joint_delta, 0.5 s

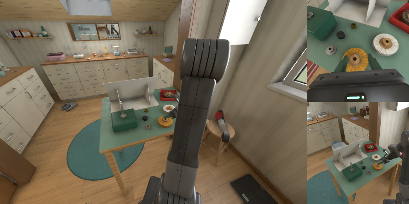R joints -3 29 96 56 47 80, 522 123 79, 28 62 -73, 91 -40 1, 61. Torso joints 394. Base. Camera -86 28 613, 78 26 -57, 32 -95 0

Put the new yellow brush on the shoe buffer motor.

R503491515496510490500 B500500500
